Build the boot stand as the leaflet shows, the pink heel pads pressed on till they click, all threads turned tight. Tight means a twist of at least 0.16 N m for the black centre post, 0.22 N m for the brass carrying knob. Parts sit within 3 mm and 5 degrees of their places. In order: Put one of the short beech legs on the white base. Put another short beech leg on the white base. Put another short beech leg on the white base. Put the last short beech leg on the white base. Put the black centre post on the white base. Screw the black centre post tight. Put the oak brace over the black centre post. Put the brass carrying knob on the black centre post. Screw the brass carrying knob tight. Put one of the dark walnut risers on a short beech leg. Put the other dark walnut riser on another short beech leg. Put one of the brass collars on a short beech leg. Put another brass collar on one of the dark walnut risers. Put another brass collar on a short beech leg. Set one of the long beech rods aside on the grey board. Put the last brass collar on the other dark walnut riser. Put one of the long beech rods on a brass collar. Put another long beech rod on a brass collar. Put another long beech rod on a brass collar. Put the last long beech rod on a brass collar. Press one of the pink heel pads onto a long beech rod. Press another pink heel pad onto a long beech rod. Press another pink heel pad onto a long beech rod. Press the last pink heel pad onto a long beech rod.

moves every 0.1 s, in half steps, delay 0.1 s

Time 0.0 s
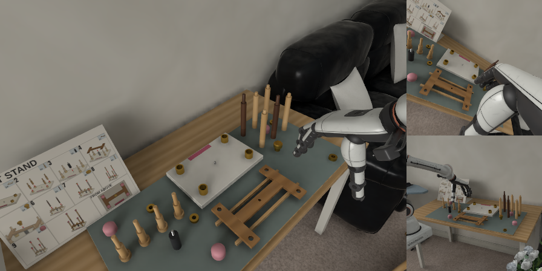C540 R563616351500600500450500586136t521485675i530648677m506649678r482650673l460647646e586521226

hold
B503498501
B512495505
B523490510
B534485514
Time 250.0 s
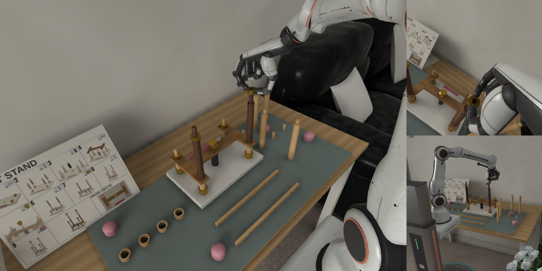C540 R531611433484598487426497567013t525542654i525588657m509564589r486561580l469559572e571522323

R501530498
R501536498
R501534498
R501528498
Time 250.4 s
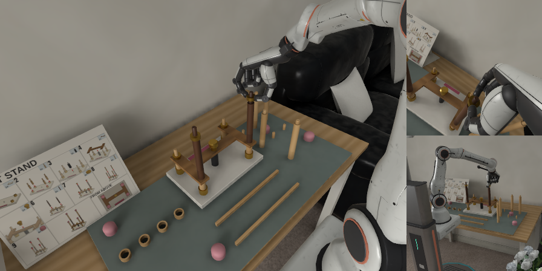C540 R531618433484598487426497567013t525542654i525588657m509564589r486561580l469559572e571523326

R501516498
Rt501505499
hold
Rt500506499
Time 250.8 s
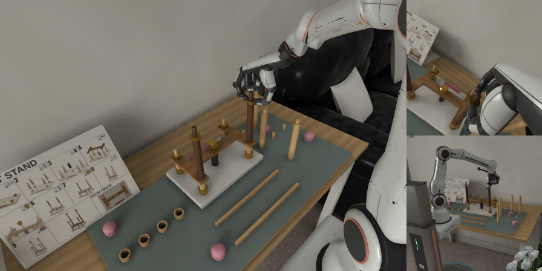C540 R531620433484598487426497567013t525542654i525588656m509564589r486561580l469559572e571523326

R501502498t500505499i500495498
Rt500502499i500498499
R499502497500498500500t500499500i500501500
R499502497500496500500t500499500i500501500
R501502498500494500500t500498500i500502500
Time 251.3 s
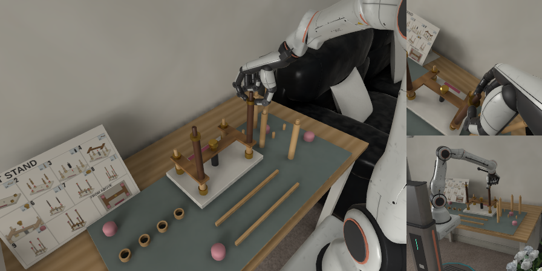C540 R531620433484598487425497566015t525541654i525589657m509564589r486561580l469559572e571523327

Rt500497500i500502500
R500494500500496500500t499494501i499507500m500499503r500499502l500499502
R499482497t498490503i498511500m500499508r500496504
R501466498t499494501m500497510r500498508l501497507
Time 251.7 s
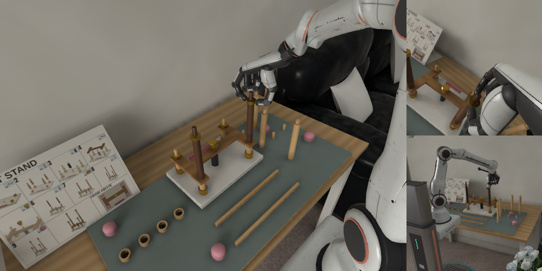C540 R531619433484598486423497563024t524534656i524597657m509563593r486559582l468558574e571523327

R501450498m500499510r500499506l501499504
R501440498m500500508r500500504l501498508
R499448497r500500503l501499506
R500462500m500500503r500500503l501499505
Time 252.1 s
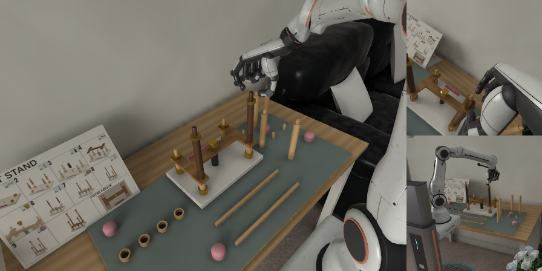C540 R531608433484598487423496563029t523531656i523602657m509562604r486557589l469556582e571522324

R500480500r500500503
Rr500500503
Rr500500503
hold
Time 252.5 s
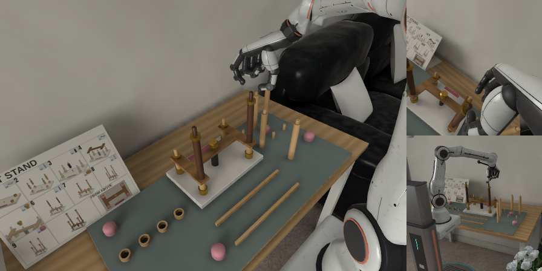C540 R531605433484598486423497563029t523532656i523602657m509561605r486557592l470555584e571522324

hold
R501498498
Rt500499501i500502503m500500501
Rt500492510i500512513m499501516
Rt501476520i504528521m498517546
Rt499462518i504538515m499558565
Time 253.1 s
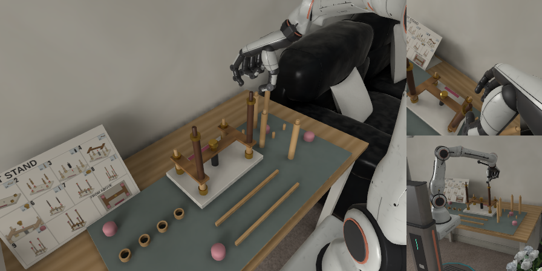C540 R531605433484598486423497563048t524521667i523617672m508563627r486557594l470555584e571522324

Rt499463508i507531505m501575552
Rt498478499i506513500m502559522
Rt499491498i506504500m501530502
Ri504502500m501516499
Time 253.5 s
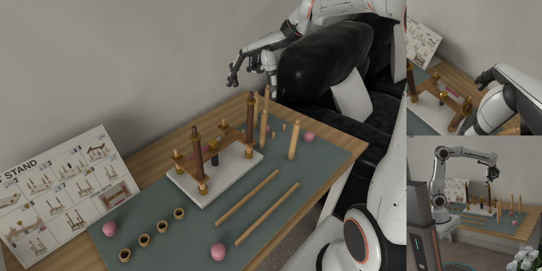C540 R531605433484598486423497563136t522485675i532647677m509639678r486557594l470555584e571522324

hold
Rt500503501m500498501
R501496498t500512502i500495501m500489501
R501492498t500517501i500490500m500488500
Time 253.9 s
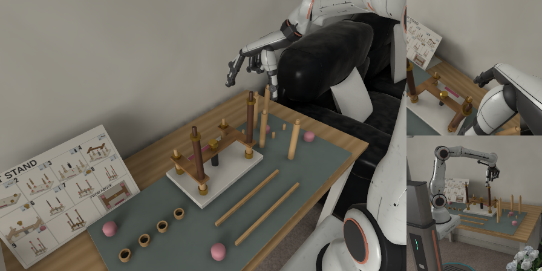C540 R531605433484598486423497563136t522486675i534647678m509645678r486557594l470555584e571522324

R501486498t499514501i500490500m500489500
R501484498t499510500i500494499m500489500
R504482502t500511500i500493499m500488500
R506480506501500498500t500512500i500489500m500488500
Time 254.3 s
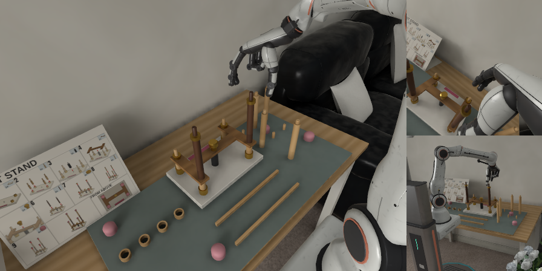C540 R531602433484598486423497563103t521506677i534633678m509627678r486557594l470555584e572522323

R510488510504500497500t500511500i500489500m500488500
R513504514505500496500t500510500i500488500m500488500
R517518516505502496500t500509500i500489500m500488500
R517524516505502496500t500509500i500489500m500488500
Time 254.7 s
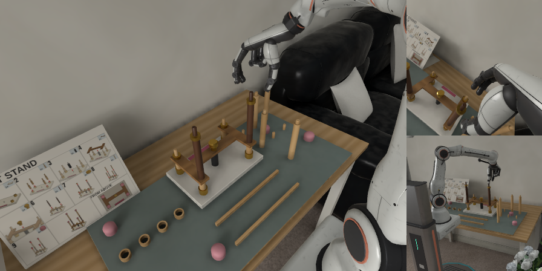C540 R534603437487599489423497564074t521520677i534617678m509612678r486557594l470555584e572523324

R517526516505500496500t500509500i500488500m500487500
R516528517505500496500t500509500i500488500m500494500
R516530517505502496500t500509500i500488500m500495500
R517530516505502496500t500502499i500499499m500497499
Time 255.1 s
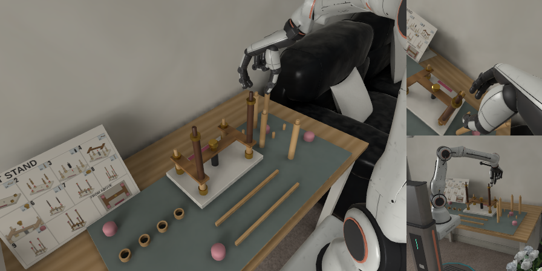C540 R538609441490599492423498564049t521531677i534602678m509600678r486557594l470555584e572523328

R518530517505500496500t501505499i500498500m500494499r500500497l500501497
R517530518505500496500t500502500i500497500m500499500r500499500l500500501
R516530517506502494500t500502500i500497500m500499500l501500500
R515530515506502494500i500498500m500502500r500500502l501500502
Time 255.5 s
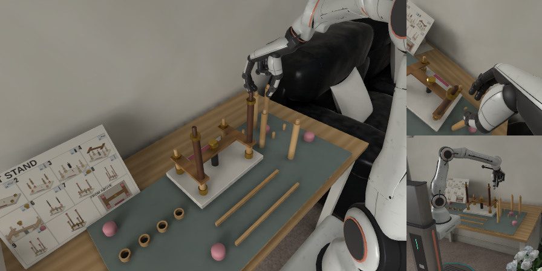C540 R541615445493600494423498564043t522534676i534599678m509597678r486557593l470556584e572524331

R517530516505500496500i500499500
R517530518505500496500
R516530517505502496500
R514528512505502496500
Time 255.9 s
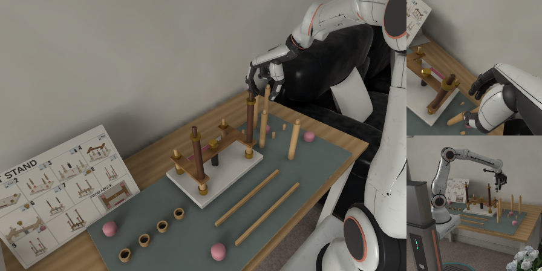C540 R545623449497600497424500565043t522534676i534598678m509598677r486557594l470556585e573526335

R512526511505500496500
R510526507504500497500
R506524506504500497500
R505520503
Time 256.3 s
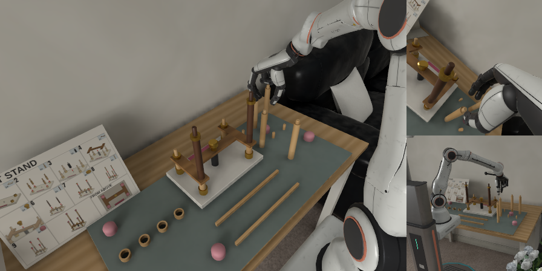C540 R548630452500600500424500565043t522534676i534598678m509598677r486557594l470556585e573527338

R502518501
R503516499
R501512498
R501508498
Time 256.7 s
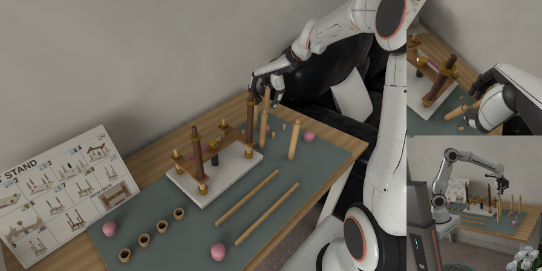C540 R548634453500600500424500565043t522534676i534598678m509598677r486557594l470556585e573528340

R499504497
hold
hold
R500500500t500499500
R500512500t500504500i500495500m500496500
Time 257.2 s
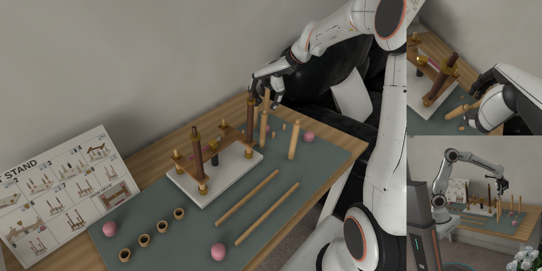C540 R548634453500600500424500565043t522534676i534598678m509598677r486557594l470556585e573528340

R500526500
R500542500i500495500m500496500
R500550500t500503500m500497500
R501544498t500499500i500499500m500501500
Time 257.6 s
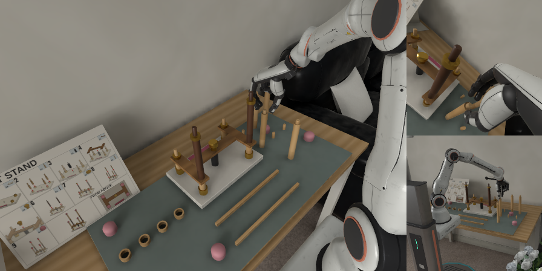C540 R548642453500600500424500565034t522538676i534593678m509594677r486557594l470556585e573530344

R500530496t500504500i500498500m500499500r500500498l500500498
R501514498t500499500i501500500m500501500r499500500l500499500
Rt500503500i500499500m500498500r500500499l500500499
Rt499501500i500501500r500500501l500500501
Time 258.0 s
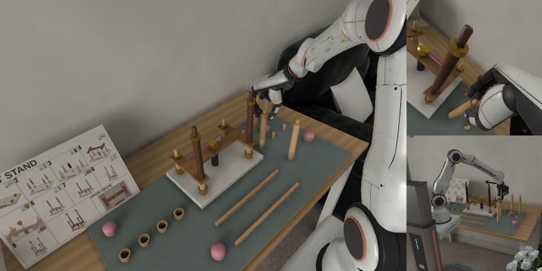C540 R548647453500600500424500565031t522540676i534591678m509593677r486557593l470556584e573531346

Rt500502500i499499500m500499500
Ri500498500m500499500
Rt500504500i500495500m500496500
Ri500495500
Ri500495500m500496500
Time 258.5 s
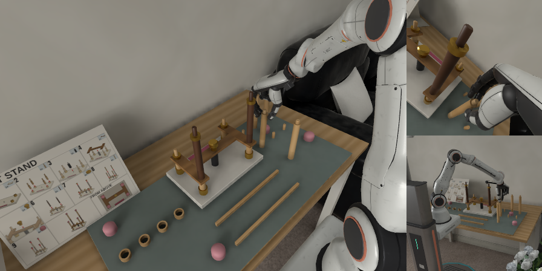C540 R548647453500600500424500565027t522542676i534589678m509591678r486557594l469556585e574531346

Rt500503500i500495500m500496500
Rt500503500i500495500m500496500
Rt500499500i500499499m500496500
Ri500500499m500496500
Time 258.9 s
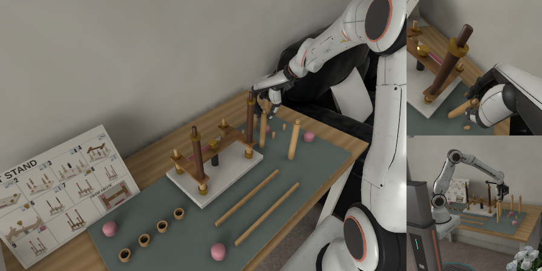C540 R548647453500600500424500565018t521545677i534584679m509585678r486557594l469556585e573531346

Rm500496500
Rt500501500i500501500m500501500
Rt500507499i499498500m500499499r500500499l501500499
Rt501510498i499497499m500498498r500500496l501500496
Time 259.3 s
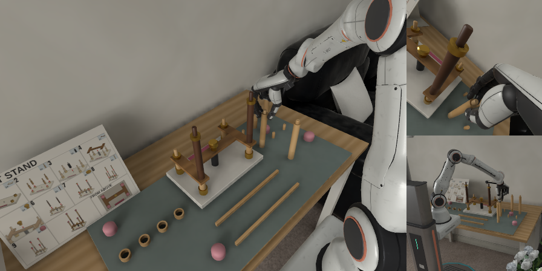C540 R548647453500600500424500565019t521544677i534584678m509583678r486557594l470556585e573531346

R499496497t501507498
R499482497t501507498i499496498m500496498r500500496l501501496
R501464498t501508498i499495499r500500496l501501496
R501450498t501509498m500495499r500500496
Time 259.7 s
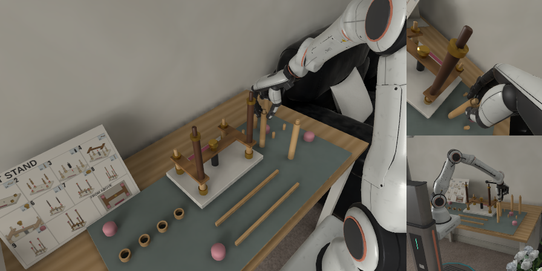C540 R548645453500600500424500565016t522546676i533584677m509582677r486557589l470556580e573530344

R499442497i499494499r500501496l500501497
R496428495500500500500t501510497r500501496l500501497
R486418497t501511497i499493498m499495498r499501496l500501497
R455424494500494500500t501512497r499501496l500501497
